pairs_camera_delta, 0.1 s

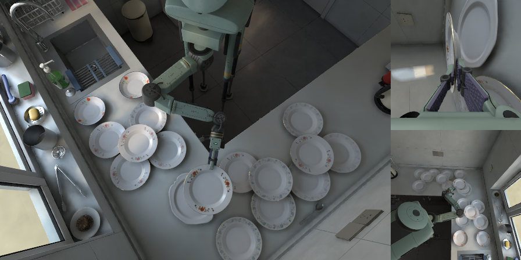R 82 184 1112, -17 99 4, 11 -2 99, 4. Base. Camera 2053, -5 -32 -95

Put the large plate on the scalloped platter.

position x=-15 y=+16 z=+3 rotation rx=-1.1 ry=+1.3 rz=+4.9 grip=-4 | base forward=+0 left=+0 turn_left=+0.0
